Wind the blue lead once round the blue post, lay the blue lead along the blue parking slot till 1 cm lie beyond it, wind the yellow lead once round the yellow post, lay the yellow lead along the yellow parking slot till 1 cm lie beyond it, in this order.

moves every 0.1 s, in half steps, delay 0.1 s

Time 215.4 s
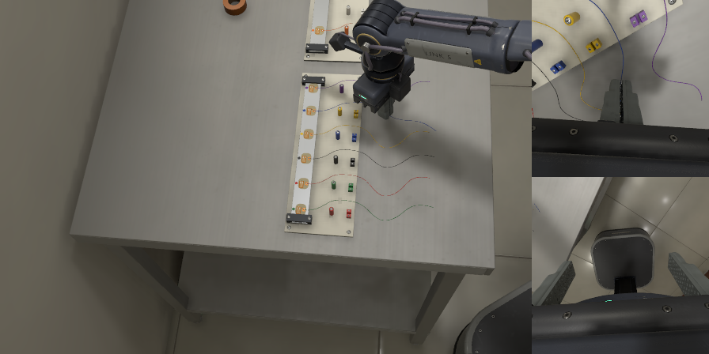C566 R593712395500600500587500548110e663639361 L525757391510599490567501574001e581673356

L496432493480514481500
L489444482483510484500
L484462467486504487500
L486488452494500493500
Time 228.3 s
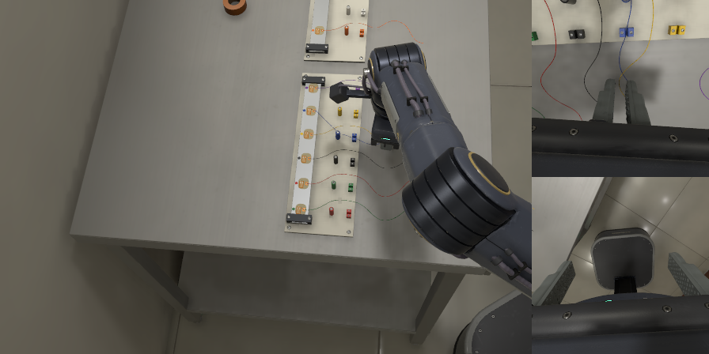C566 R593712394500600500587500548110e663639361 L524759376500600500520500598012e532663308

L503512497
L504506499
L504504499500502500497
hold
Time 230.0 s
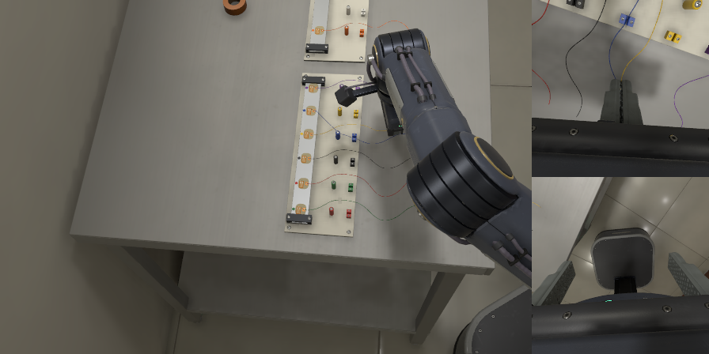C566 R593712394500600500587500548110e663639361 L528758384502600500485500599001e534663313

L492498588499452498500
L481498587499450498500
L471502579502448499500
L465504566502450501500
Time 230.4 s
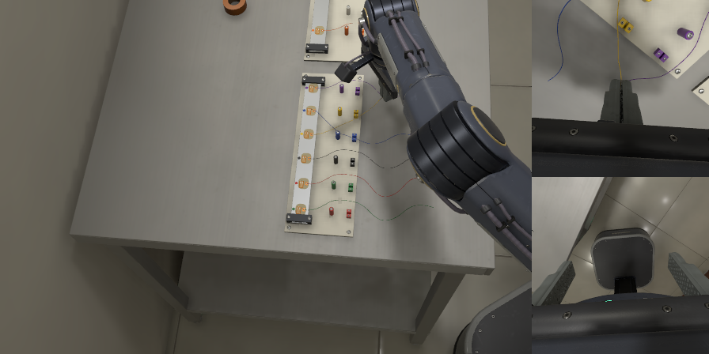C566 R593712395500600500587500548110e663639361 L525757402504600501453501588001e536671327

L465504552501450502500
L471502536501450502500
L479502521502452501500
L487502512504456499508
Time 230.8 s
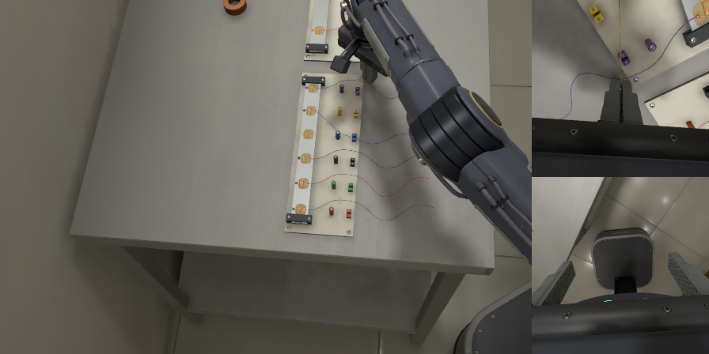C566 R593712394500600500587500548110e663639361 L518759411502600502424500566001e538679337

L493502506504472499500
L501504502
hold
L504502501
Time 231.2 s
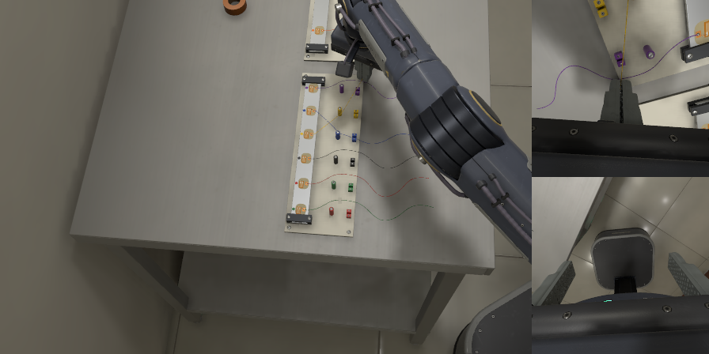C566 R593712394500600500587500548110e663639361 L516760412502600504414500552007e539681338

hold
L501500498
hold
hold
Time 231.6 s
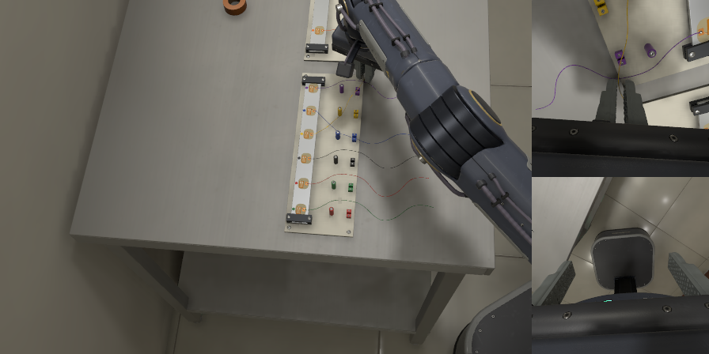C566 R593712394500600500587500548110e663639361 L516760413502600504415500552008e539681338

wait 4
L501498498
hold
hold
hold
L501496498
L501494498500500500497
hold
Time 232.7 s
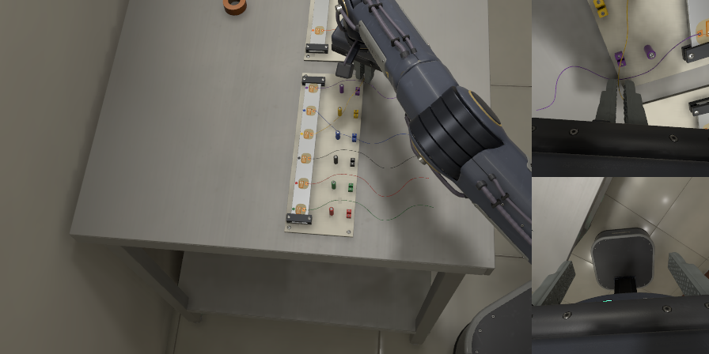C566 R593712394500600500587500548110e663639361 L516760412502600504415500552008e539680338

hold
hold
hold
hold
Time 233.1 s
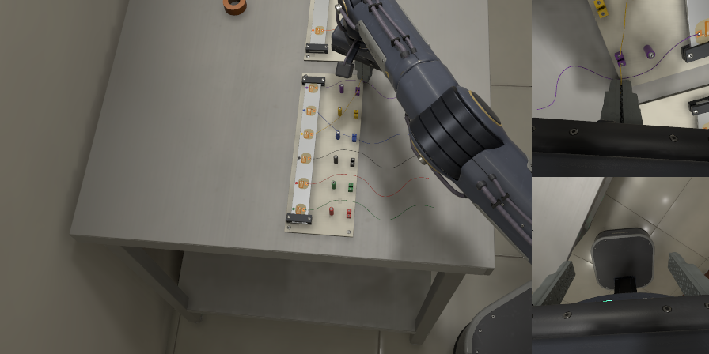C566 R593712394500600500587500548110e663639361 L516759412502600504415500552001e539680338

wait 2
L490486488509480495500
L477476479521460492500
L467468478528446490500
L467470487531442491500
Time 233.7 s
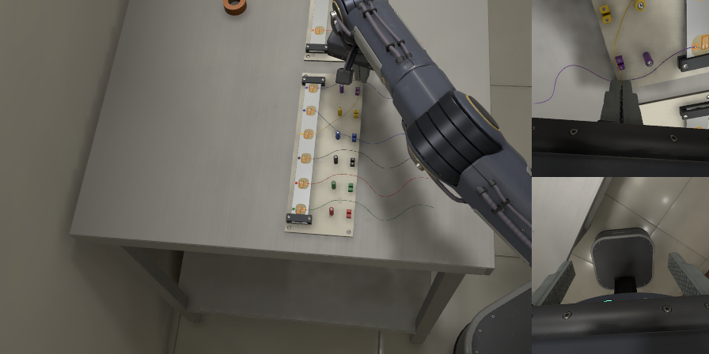C566 R593712395500600500587500548110e663639361 L514757411504599511409499541001e536677333

L463480494532440495500
L459490495531436499500
L457496496526432503500
L458496498522428504500
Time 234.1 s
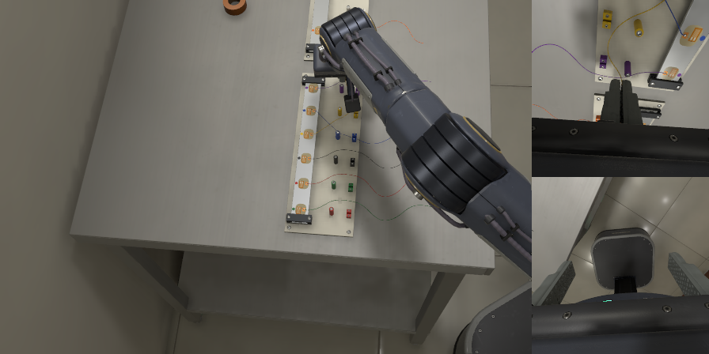C566 R593712394500600500587500548110e663639361 L506754409498594534400498498001e534669321

L457502496518424505500
L456508492512422507500
L452508487509418508500
L455506480509414508500e564496565
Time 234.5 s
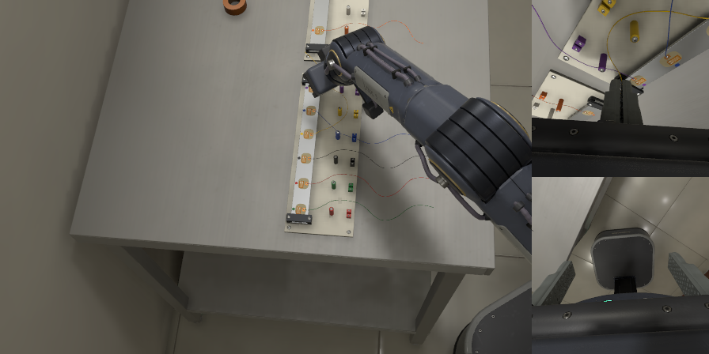C566 R593712394500600500587500548110e663639361 L496755408475589538415499447001e542663325

L460502468507412508500e567502566
L464498456505412509500e567510566
L475496451503412510500e562518563
L486498446502412508500
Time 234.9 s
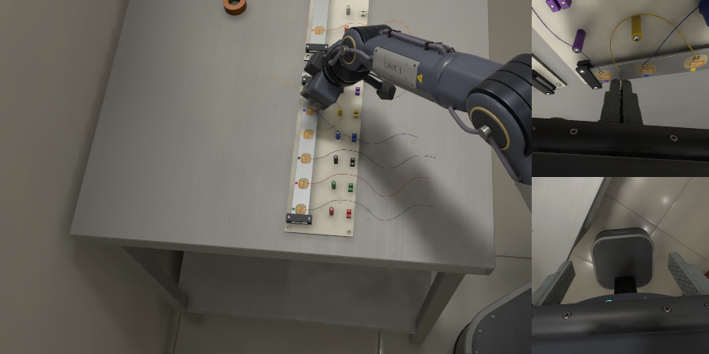C566 R593712394500600500587500548110e663639361 L487756402452586519461499408001e555663337

L497496445500410508500
L506496442498408509500
L518494447498410507500
L527492449499408504500
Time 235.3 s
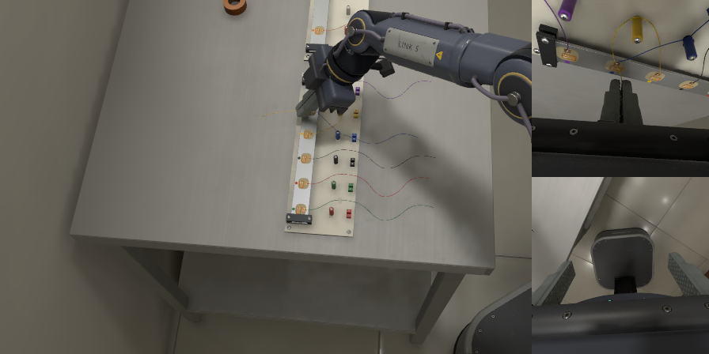C566 R593712394500600500587500548110e663639361 L486755391445583486524499403001e564669348

L535490456499408504500
L541490463497408503500
L546492470498410501500
L548494478502412499500
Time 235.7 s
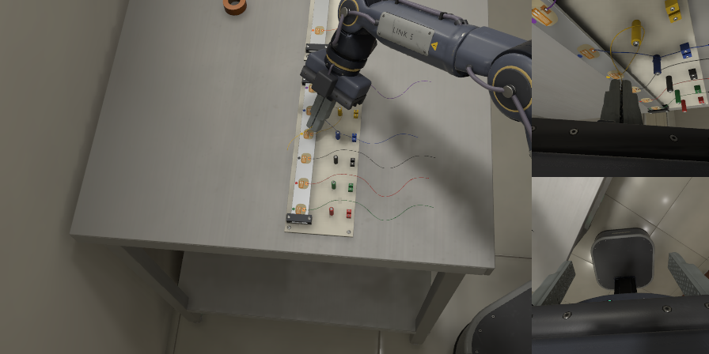C566 R593712395500600500587500548110e663639361 L492753382463581454578501438001e564679354

L549498484504414499500
L551500487506414498500
L548500492510418497500
L548502499514422498500
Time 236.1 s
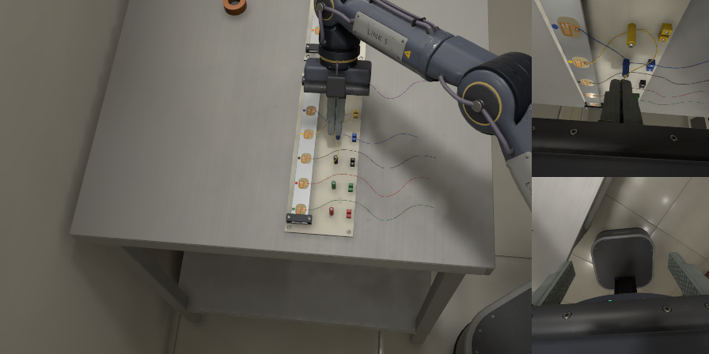C566 R593712395500600500587500548110e663639361 L502753379496582443600501495001e556688355

L549512503516430499500
L549522505517434501500
L548526513518440505500
L539526520521452507500
